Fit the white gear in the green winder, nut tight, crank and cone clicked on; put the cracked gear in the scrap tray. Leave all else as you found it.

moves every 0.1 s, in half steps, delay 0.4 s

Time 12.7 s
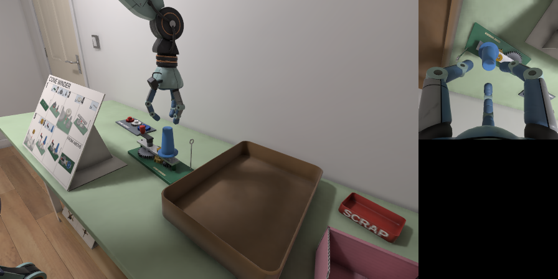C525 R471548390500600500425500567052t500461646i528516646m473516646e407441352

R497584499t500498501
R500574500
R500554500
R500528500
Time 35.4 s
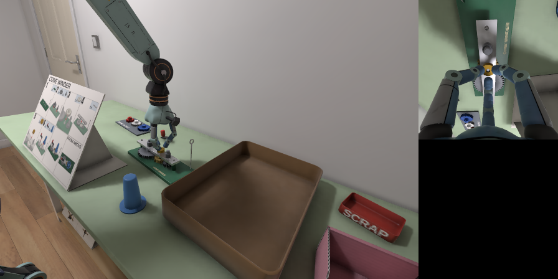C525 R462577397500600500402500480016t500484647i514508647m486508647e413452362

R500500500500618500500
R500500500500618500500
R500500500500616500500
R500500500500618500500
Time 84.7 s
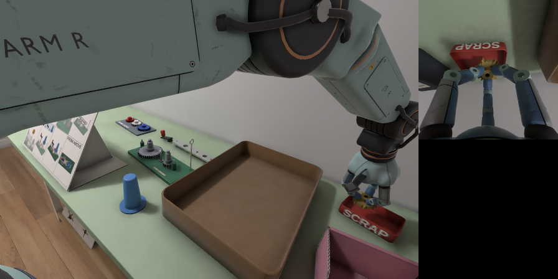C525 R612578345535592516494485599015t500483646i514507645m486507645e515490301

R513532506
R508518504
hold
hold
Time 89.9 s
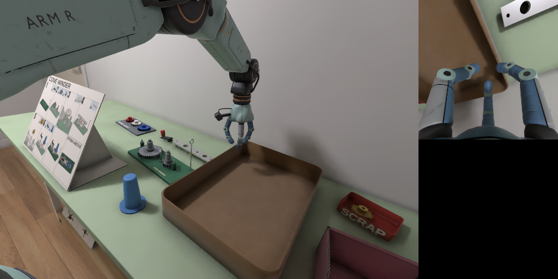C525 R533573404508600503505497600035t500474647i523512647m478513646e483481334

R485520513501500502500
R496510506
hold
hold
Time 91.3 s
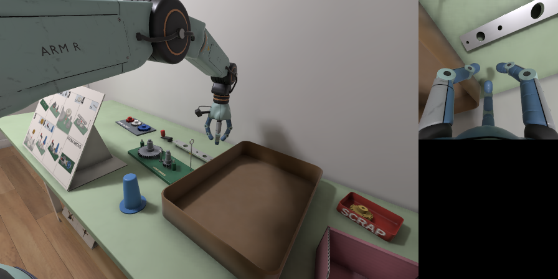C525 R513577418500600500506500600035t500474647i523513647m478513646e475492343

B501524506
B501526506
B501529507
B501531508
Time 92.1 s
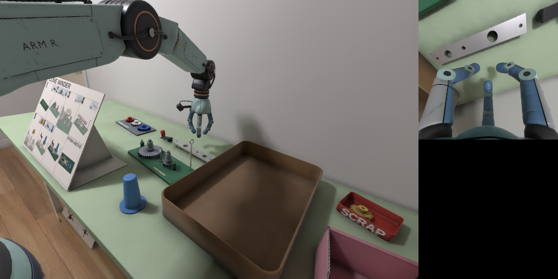C525 R493577433500600500502500600035t500474647i523513647m478513646e459492356

B501538509
B501539510
B502539510
B502538509
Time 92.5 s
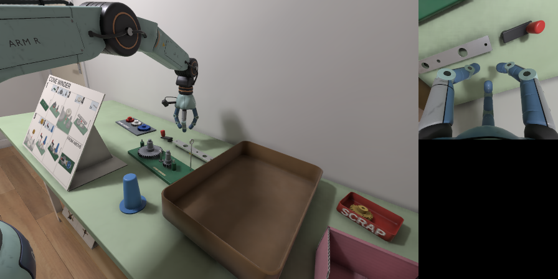C525 R477577444500600500500500600035t500474647i523513647m478513646e445492366

B501538509
B501537509
B501536509
B501535509
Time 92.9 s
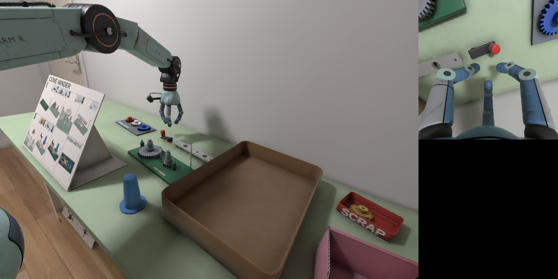C525 R458577457500600500497500600035t500474647i523513647m478513646e429492377

B502533509
B502531508
B501529507
B501527506
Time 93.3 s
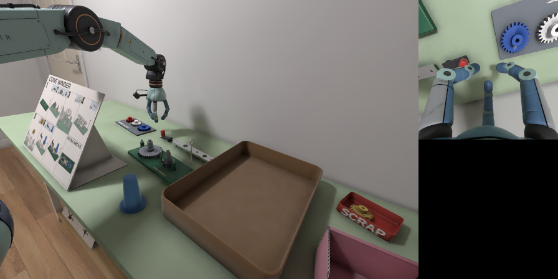C525 R440577467500600500494500600035t500474647i523513647m478513646e413492387

B501524506
B501522506
B501519505
B501515503
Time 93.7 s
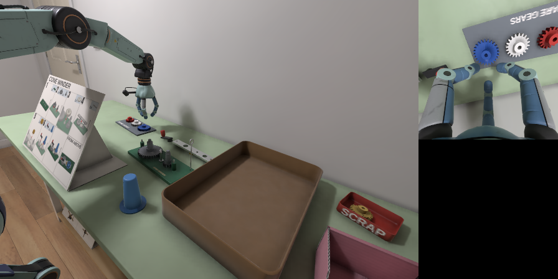C525 R425577476500600500492500600035t500474647i523513647m478513646e399492396

B500512503
B500509502
B500506501
hold
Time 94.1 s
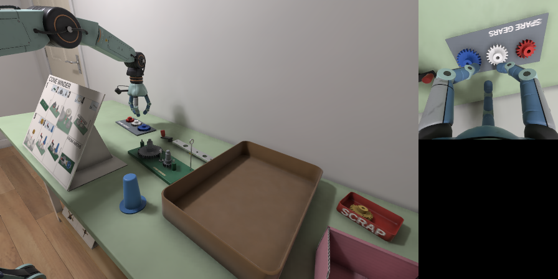C525 R414577482500600500490500599035t500474647i523513647m478513646e389492401

hold
hold
R494522500
R488544502
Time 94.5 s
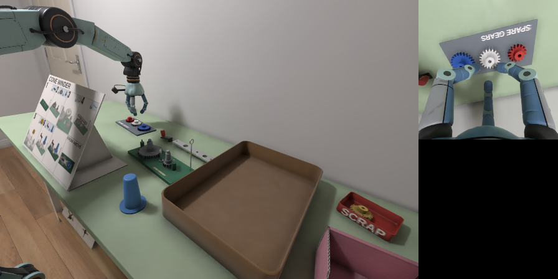C525 R410577484500600500489500599035t500474647i523513647m478513646e385492404

R492556502
R498552501500500500500
R499532498
hold
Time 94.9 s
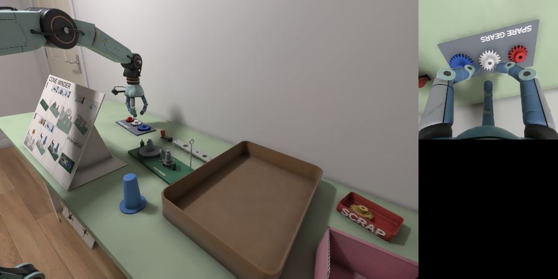C525 R410581484500600500490500599035t500474647i523512647m478513646e385493404

R500500500
hold
Rt500506500i494497500m505497500
Rt500512500i489494500m510494500
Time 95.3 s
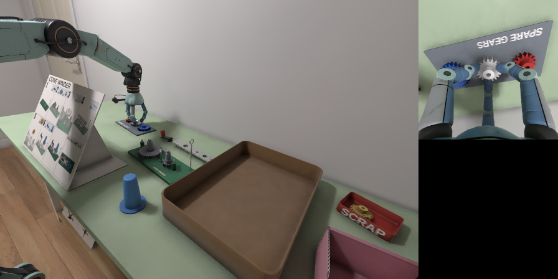C525 R409589484500600500490500599035t500474647i523512647m478513646e385499405

Rt500512500m510494500
Rt500504498i493497497m505497498
Rt500505496i491495494m509495494
Rt500507495i489494492m511493492
Ri491495494
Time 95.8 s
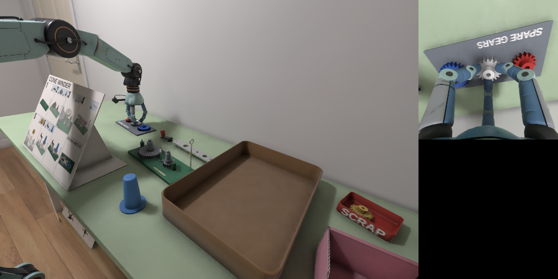C525 R409589484500600500490500599031t500477647i521511647m480512647e385499405

Ri491496495
Rm509494495
Ri491497496
hold
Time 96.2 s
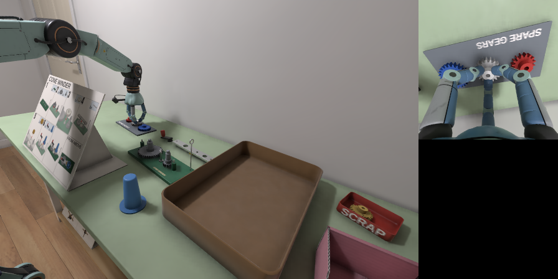C525 R409589484500600500490500599016t500483645i514507645m486508645e385499405

hold
hold
hold
hold
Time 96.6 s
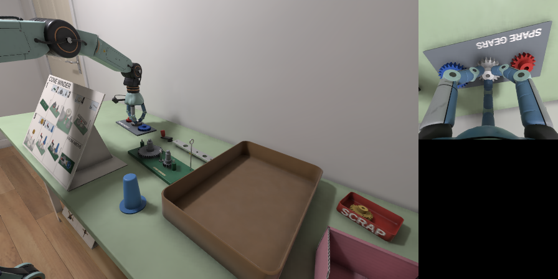C525 R409589484500600500490500599016t500483645i514507645m486508645e385499405

R500498500
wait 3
R500482500
R501460497
R512446479
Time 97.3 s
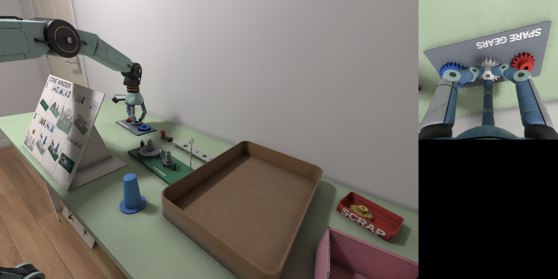C525 R409589484500600500490500599016t500483645i514507645m486508645e385499405

R526444458
R540456434t500508496m510492494
R549474419
R551486412
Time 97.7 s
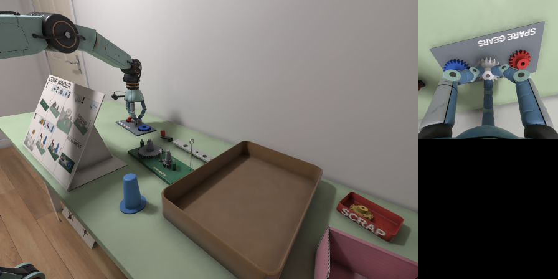C525 R409583483500600500489500599016t500483645i514507645m486508645e385496404

R553488411t500509496i489495495m512492493
R553486411t500511494i488494493m514491491
R553486411i487494493m515490491
R553488411
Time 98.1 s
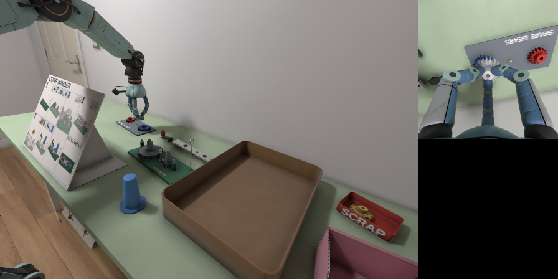C525 R417576470500600501490499599016t500484645i513507645m485508645e389476397

R553488411
R553488411
R554488413
R553488411t500506497i493497497m509493495
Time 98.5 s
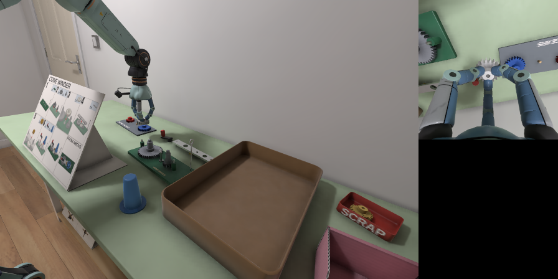C525 R431573448500600501490499599015t500484645i513507645m486508645e394463386

R553488411
R553488411
R554488413
R552492414t500508497i491497496m510492494
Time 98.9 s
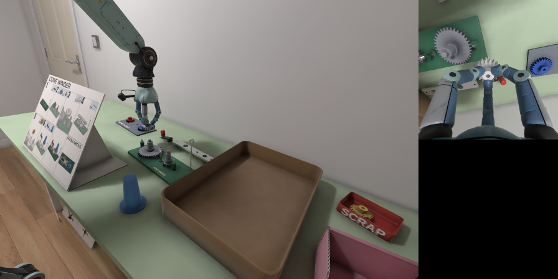C525 R443570428500600501490499599015t500484645i513507645m486508645e400455376

R549498419t500507497i492497496m509493494
R535514440498500501500
R522524463t500508496m510493494
R510520484i492496496
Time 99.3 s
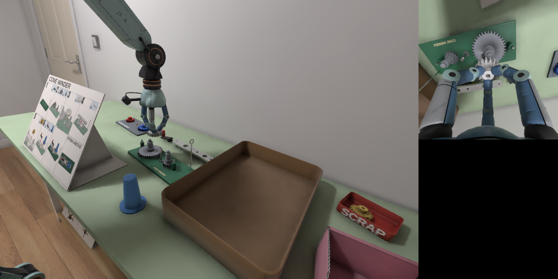C525 R455568409500600501490499599016t500484645i514507645m485508645e404449366

R503508495
Rt500507497i493497497
R500500500
hold
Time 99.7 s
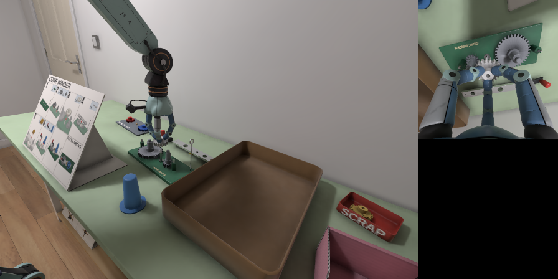C525 R462571397500600500490500599016t500484645i513507645m485508645e409449361

hold
R500504500
R498508501498500501500
R498514501
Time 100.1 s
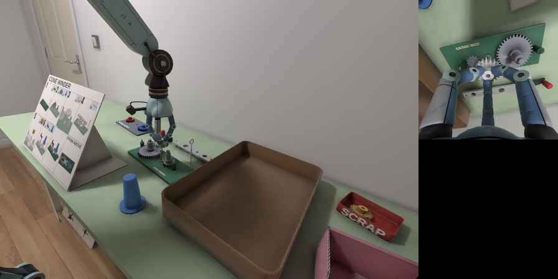C525 R462572397500600500490500599016t500484645i514507645m485508645e410450361

R500520500
R500522500
R500520500500502500500
R500516500500514500500
R500514500500528500500
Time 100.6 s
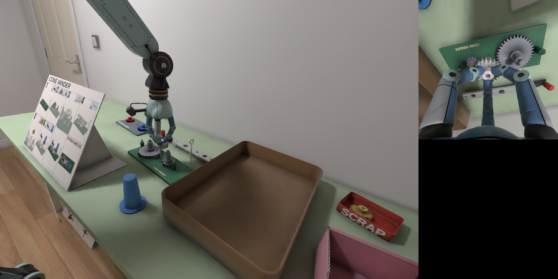C525 R462573397500600499489501599016t500484645i514507645m485508645e411451362

R500512500502534499500
R500512500502534499500
R500512500500534500500
R500512500500530500500
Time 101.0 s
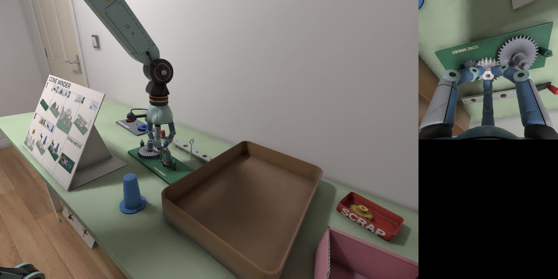C525 R462578397499600499494501600016t500484645i514507645m485508645e412454363

R500508500500518500500
R500502500
hold
R500500500500500500500
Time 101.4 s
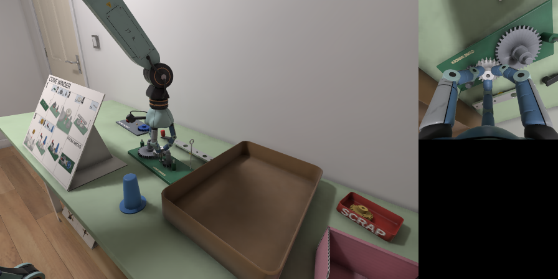C525 R462581397499600500520500598016t500484645i514507645m485508645e413455363

R500502500
R500510500
R500520500
R500526500
R500526500
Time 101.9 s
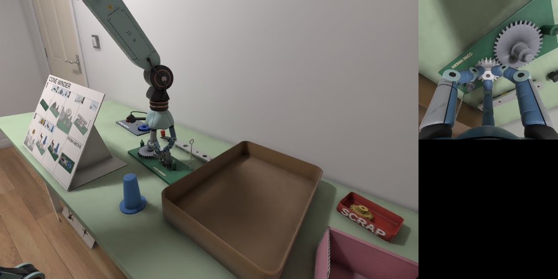C525 R462582397499600500528500596016t500484645i514507645m485508645e414456364

R500516500
hold
Rt499508496i492496496
Rt499508496
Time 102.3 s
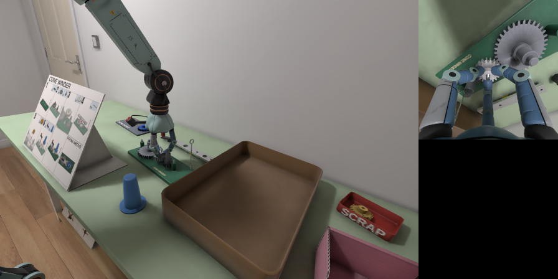C525 R462585397499600500528501596016t500484645i514507645m485508645e415458365

Rt500506497i494497497m508495496
Rt500502499i498499499m503498499
Rt500499500i501501500m499500500
Rt500497500i503502500m497501500
Rt500495500i504503500m496502500
Rt500491501i509506501m493505501
Rt500493501i509506501m492506501
Ri509505501m491506501
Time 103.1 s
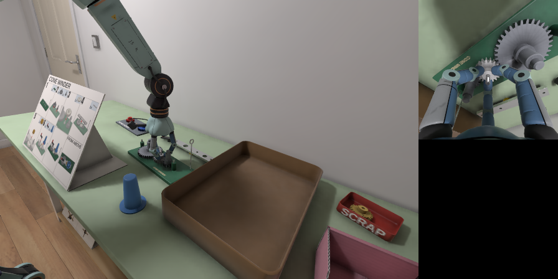C525 R462587397499600500528500596018t500483645i514507645m485508645e416459365

Rt500498501i507504501m493505501
Rm494504502
R500498500i503502502m497502502
R500482500m502499500
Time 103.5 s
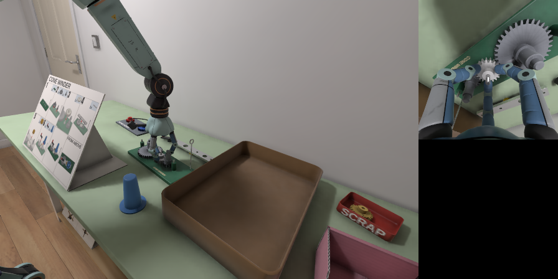C525 R462587397499600500528500596032t500475646i521512646m479512645e416459365

R501462502m504497500
R512446511500506500500i497499499
R526442523500512500500i496498499
R546464538500520500500
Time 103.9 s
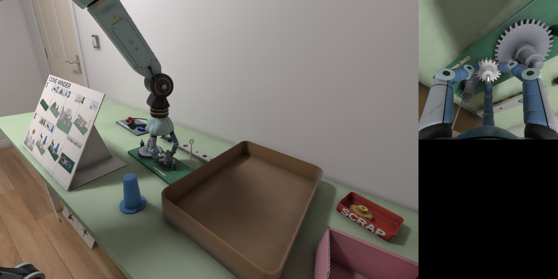C525 R462587397499600500528500596044t500473647i526515646m472517647e416459365

R563492551500526500500m501500500
R572508559500530500500
R572514559499532498500
R569516557501530497500
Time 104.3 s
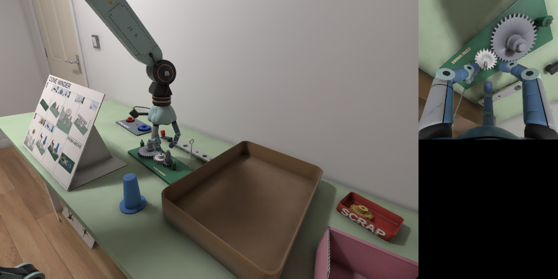C525 R465576400499600500533500595040t500473647i525515647m476514647e413455363

R566516554501528497500
R551518540501522497500
R531520524502512499500
R514512512502506499500
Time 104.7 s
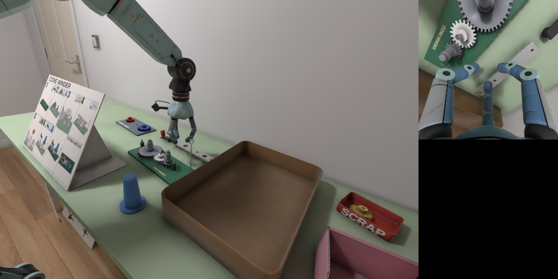C525 R480576412499600499553501585038t500473647i524514647m476514647e420469369

R506506506
R503502503
hold
hold
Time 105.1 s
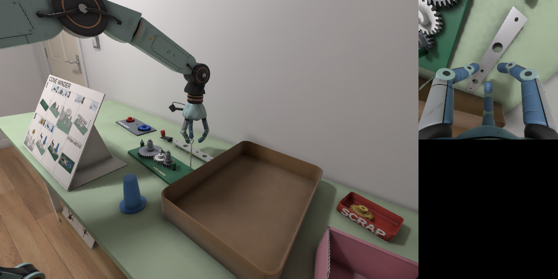C525 R490580421499600500566501575038t500473647i524514647m476514647e426486372

hold
R500514500t500488500i510506500m490505500
R500528500i511506500m489506500
R498536501
R500536500t500496500
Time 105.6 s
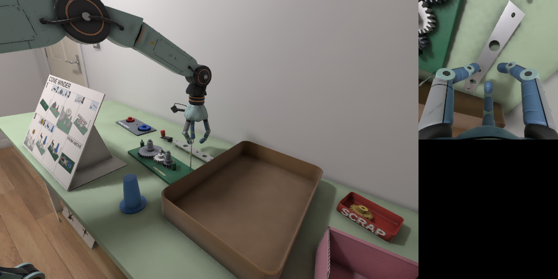C525 R491581422500600500566500575038t500473647i524514647m476514647e427488373

R500534500
R500530500
R500518500
R500506500
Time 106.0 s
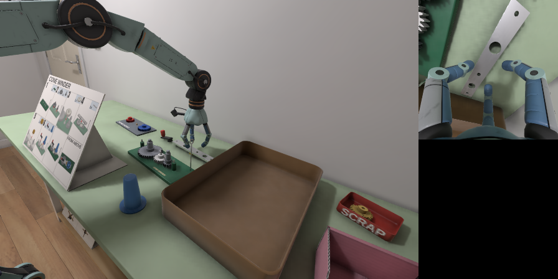C525 R491586422500600500566500575060t500462647i533519647m467519647e427491373

hold
hold
Rt500506500i495497500m506497500
Rt500512500i489494500m511494500
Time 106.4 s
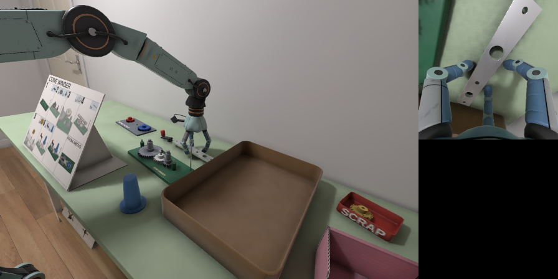C525 R491592422500600500566500575063t500461647i534520647m466520647e428495374

Rt500512500m511493500
Rt500508500i489494500m510494500
Rt500502498i499498498m502498498
Rt500506497i496496497m505495496
Rt500510496i494493496m508493495
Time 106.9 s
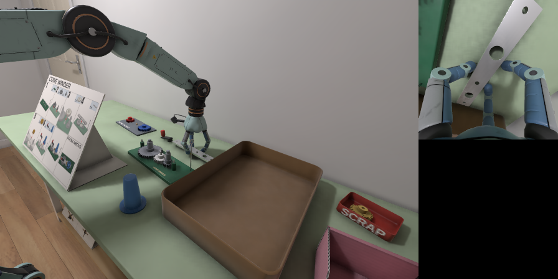C525 R491592422500600500566500575049t500468647i528517647m472516647e428495374

Ri494494497
Rt500512496i493493497m507493497
hold
Ri495493498m505492498
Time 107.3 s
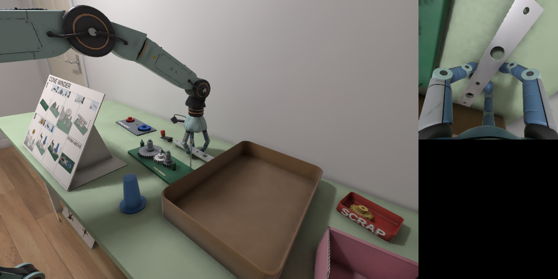C525 R491592422500600500566500575042t500469647i524515646m476515646e428495374

hold
hold
R496476499t500511497i496492498m504491498
R485452501
R452444501i493494497m508494496
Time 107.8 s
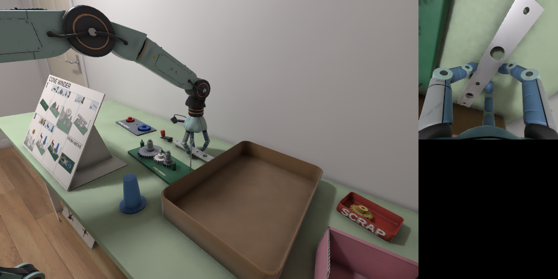C525 R491592422500600500566500575040t500469646i522515645m478515645e428495374

R419450497
R404456483498502501500
R405462466
R417466445m504493498
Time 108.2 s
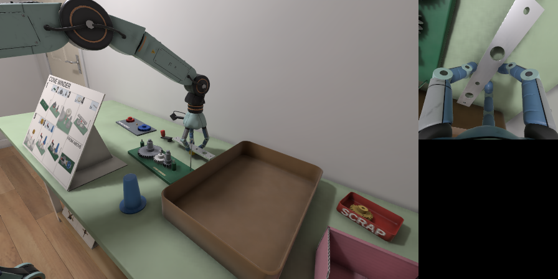C525 R490587422500600500566500575040t500469647i522514645m478514646e427489373

R433470429
R451484434
R470498453
R486502475i496493498m503492498
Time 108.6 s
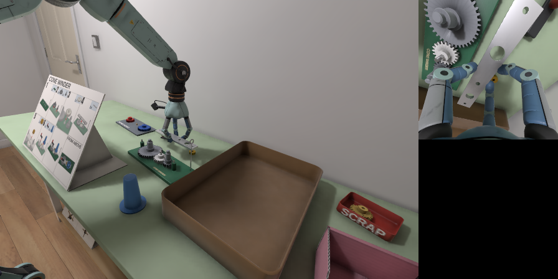C525 R471578418501600500567500574037t500469647i521515645m481515645e416466372

R495500491
R499500496
R499500498498500501500i495494497m506494497
hold
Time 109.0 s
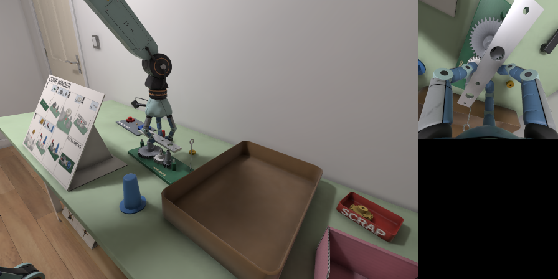C525 R459574404500600500567500574037t500469647i520515645m481515645e409453365

hold
R500508500497498503500
R498516501496498506500
R498522501497498505500
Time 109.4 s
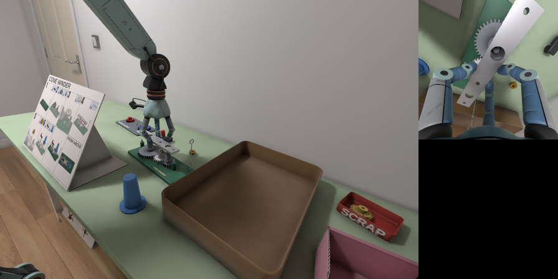C525 R459575403500600499567501574037t500469647i520515645m480514645e409452365

R500524500
R500526500
R500526500
R500526500
